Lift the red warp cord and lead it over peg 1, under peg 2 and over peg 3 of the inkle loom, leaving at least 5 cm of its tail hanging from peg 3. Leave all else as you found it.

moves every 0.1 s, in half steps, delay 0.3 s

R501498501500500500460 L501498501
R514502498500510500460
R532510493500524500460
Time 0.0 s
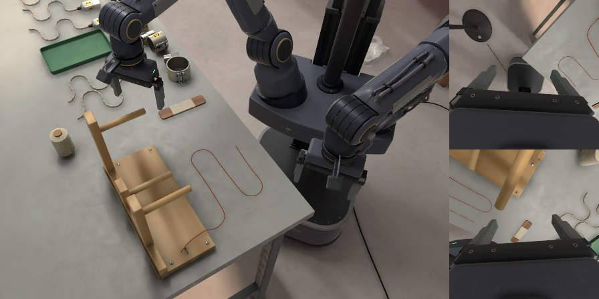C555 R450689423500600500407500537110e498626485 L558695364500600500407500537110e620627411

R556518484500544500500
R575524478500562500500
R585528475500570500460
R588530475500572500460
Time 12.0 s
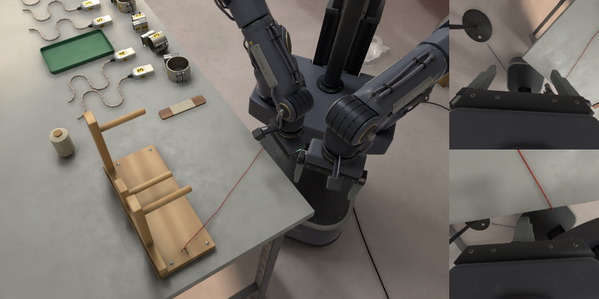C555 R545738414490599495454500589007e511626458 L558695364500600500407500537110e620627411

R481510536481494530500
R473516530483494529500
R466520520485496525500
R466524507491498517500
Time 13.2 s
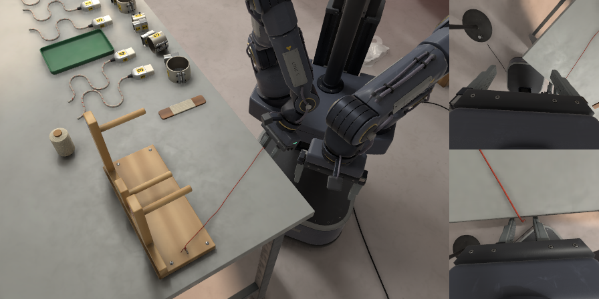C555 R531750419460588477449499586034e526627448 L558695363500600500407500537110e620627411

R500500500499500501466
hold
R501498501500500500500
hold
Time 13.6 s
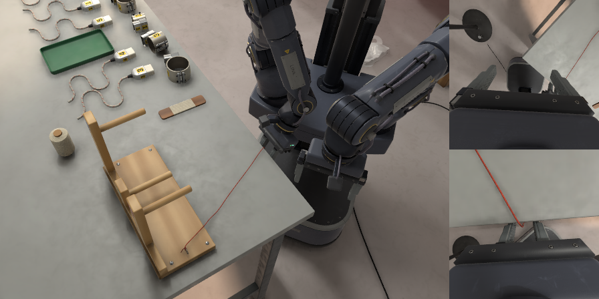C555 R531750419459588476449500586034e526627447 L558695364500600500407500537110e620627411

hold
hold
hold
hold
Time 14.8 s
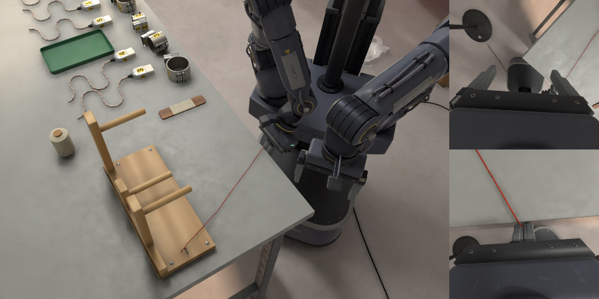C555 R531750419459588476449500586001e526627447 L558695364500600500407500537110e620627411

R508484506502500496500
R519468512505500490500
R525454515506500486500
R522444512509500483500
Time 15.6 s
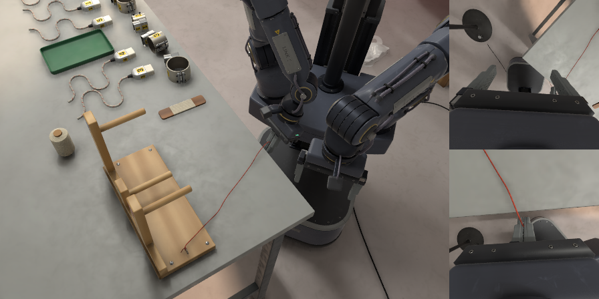C555 R536738422470594482449500586001e517621465 L558695364500600500407500537110e620627411

R449452482506500492500
R428472476
R412486474
R411492476
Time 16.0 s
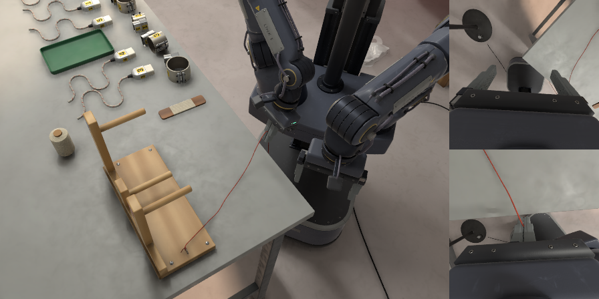C555 R530725420479597487449500586001e511620480 L558695364500600500407500537110e620627411

R410498478
R408500481497500503500
R407504484497500506500
R407506487497500506500
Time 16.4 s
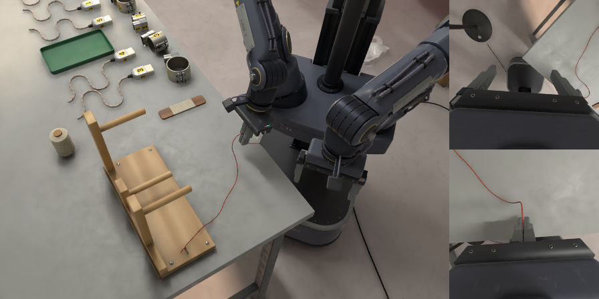C555 R509723414479597488449500586001e508621484 L558695364500600500407500537110e620627411

R407510487497500506500
R409510488497500506500
R411510488497500506500
R414510491497500506500
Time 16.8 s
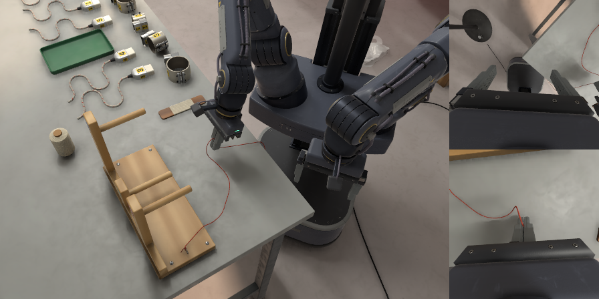C555 R492725411476596486449500586001e506622483 L558695364500600500407500537110e620627411

R428514495497500506500
R439518501497500506500
R455518503497500506500
R463514504
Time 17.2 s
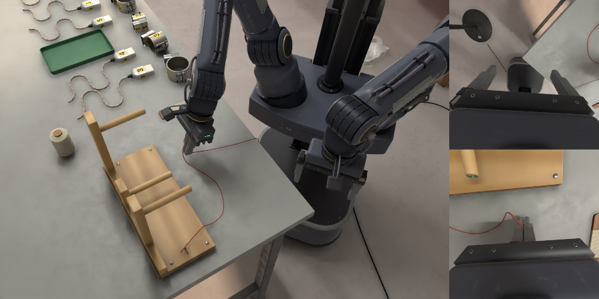C555 R474727409473595484449500586001e502624480 L558695364500600500407500537110e620627411

R480508502497500503500
hold
hold
hold
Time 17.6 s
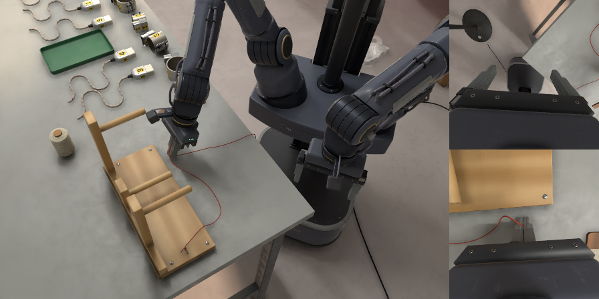C555 R466731410471594482449500586001e500625478 L558695364500600500407500537110e620627411

R501498501
hold
hold
hold
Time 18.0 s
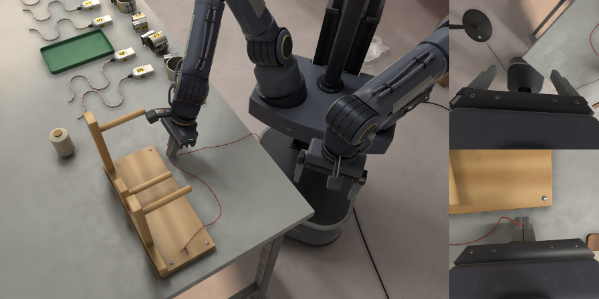C555 R466731410471594482449500586001e500625478 L558695364500600500407500537110e620627411

hold
hold
hold
hold
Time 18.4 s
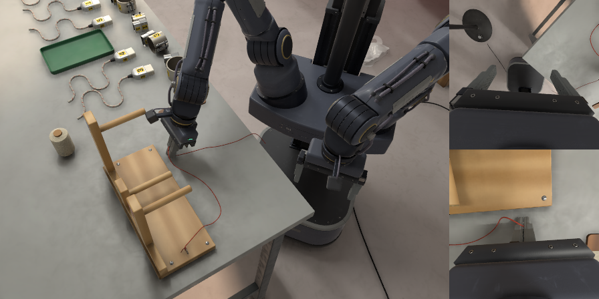C555 R466731410471594482449500586001e500625478 L558695364500600500407500537110e620627411

hold
hold
hold
hold
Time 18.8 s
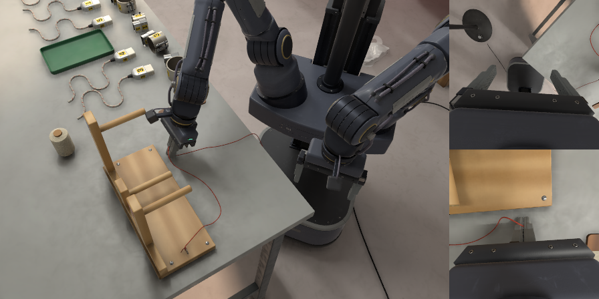C555 R466731410471594482449500586001e500625478 L558695364500600500407500537110e620627411

hold
hold
hold
hold
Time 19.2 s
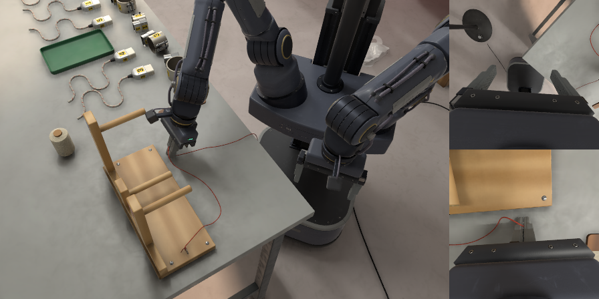C555 R466731410471594482449500586001e500625478 L558695364500600500407500537110e620627411

hold
hold
hold
hold
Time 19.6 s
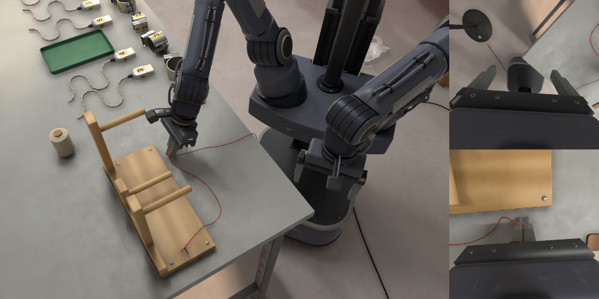C555 R466731410471594482449500586001e500625478 L558695364500600500407500537110e620627411

hold
hold
hold
hold
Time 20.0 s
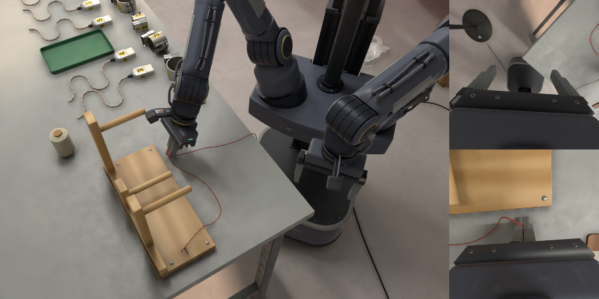C555 R466731410471594482449500586001e500625478 L558695364500600500407500537110e620627411

hold
hold
hold
hold
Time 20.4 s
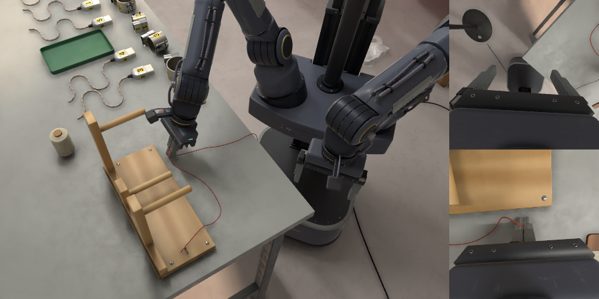C555 R466731410471594482449500586001e500625478 L558695364500600500407500537110e620627411

hold
hold
hold
R501498501500500500531
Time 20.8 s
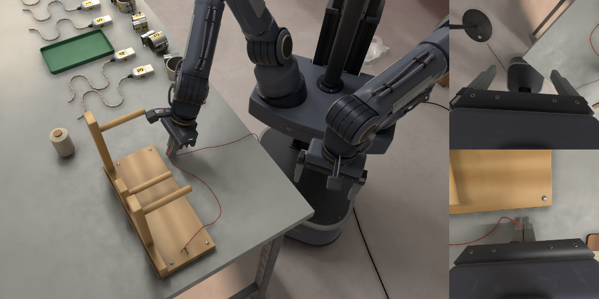C555 R466731410471594482449500586001e500625478 L558695364500600500407500537110e620627411

hold
hold
hold
hold
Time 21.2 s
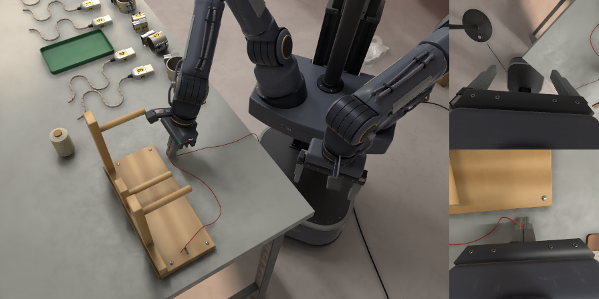C555 R466731410471594482449500586001e500625478 L558695364500600500407500537110e620627411

hold
R504498502
R515486505
R529472511
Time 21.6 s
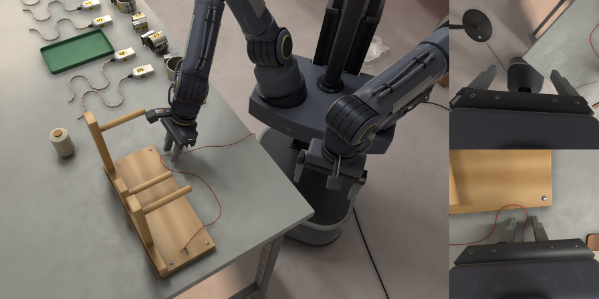C555 R466731410471594482449500586032e500625478 L558695364500600500407500537110e620627411

R554460521
R579460531
R594470539
R600486542498500504500
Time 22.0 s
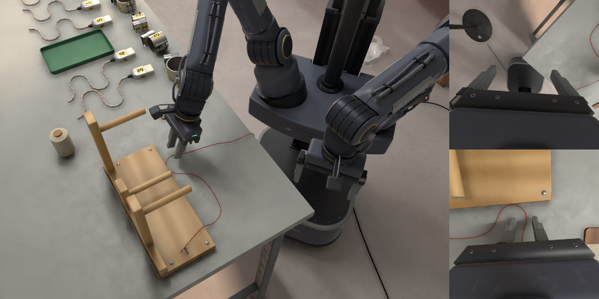C555 R472726412471594482449500586032e504623483 L558695364500600500407500537110e620627411

R604496544497500506500
R604502544497500506500
R604502544497502506500
R604502544497500506500
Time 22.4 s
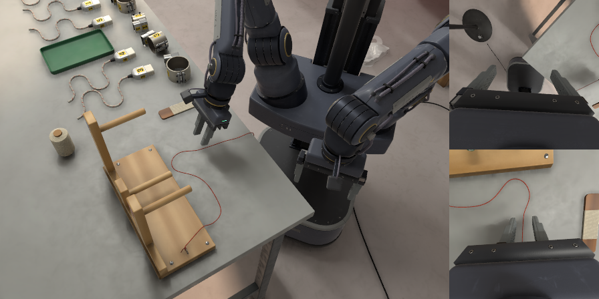C555 R492722420468593481448500586032e509621494 L558695364500600500407500537110e620627411

R603502542497500506500
R600508542498500504500
R589522539498500504500
R576538534497500506500
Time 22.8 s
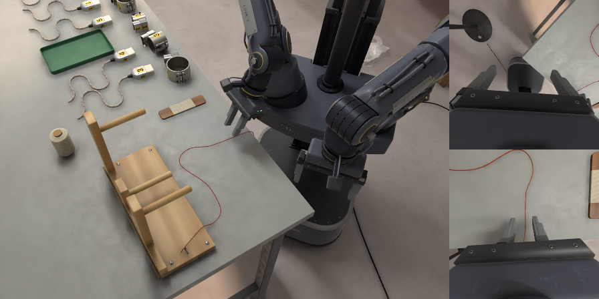C555 R514723429464591478449500586032e511620497 L558695364500600500407500537110e620627411

R557544527497500506500
R537540517
R521526511500500500500
hold
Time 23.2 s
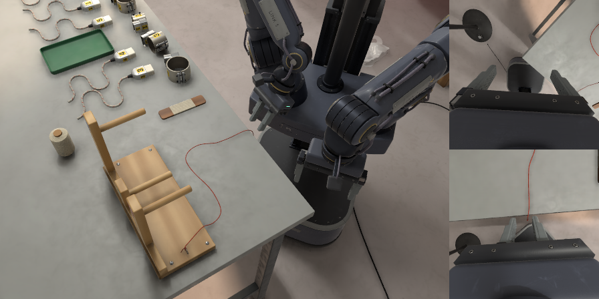C555 R529729435460588476449500586032e513619484 L558695363500600500407500537110e620627411

hold
hold
hold
hold
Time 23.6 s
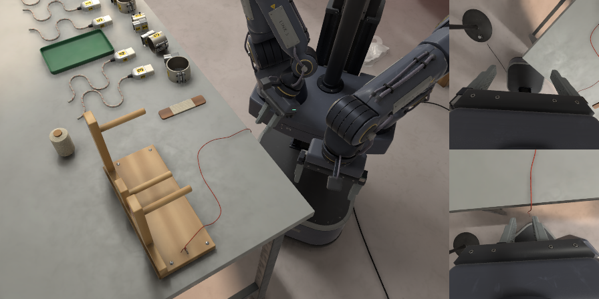C555 R531732436460588476449500586032e515619477 L558695364500600500407500537110e620627411

hold
hold
hold
hold
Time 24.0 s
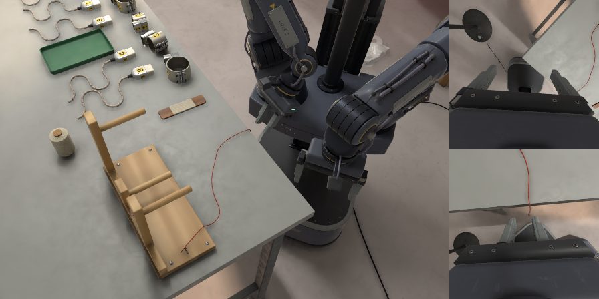C555 R531732436460588476449500586032e515619478 L558695364500600500407500537110e620627411

hold
hold
hold
hold
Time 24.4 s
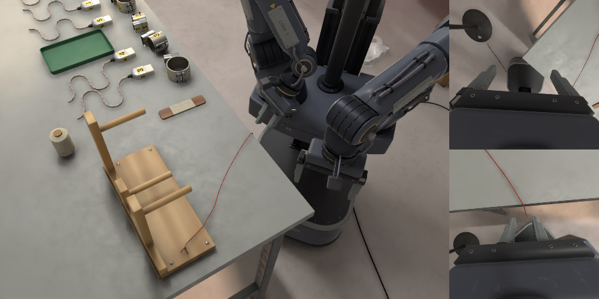C555 R531732436460588476449500586032e515619478 L558695364500600500407500537110e620627411

hold
hold
hold
hold
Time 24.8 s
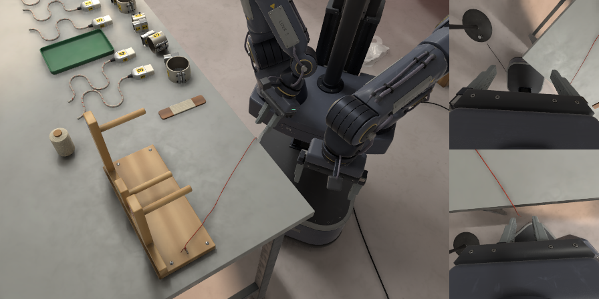C555 R531732436460588476449500586032e515619478 L558695364500600500407500537110e620627411

hold
hold
hold
hold
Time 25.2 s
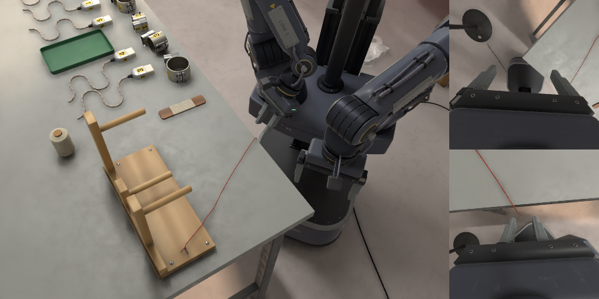C555 R531732436460588476449500586032e515619478 L558695364500600500407500537110e620627411

hold
hold
hold
hold
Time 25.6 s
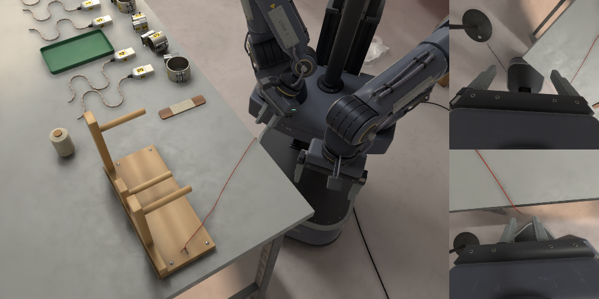C555 R531732436460588476449500586032e515619478 L558695364500600500407500537110e620627411

hold
hold
hold
hold
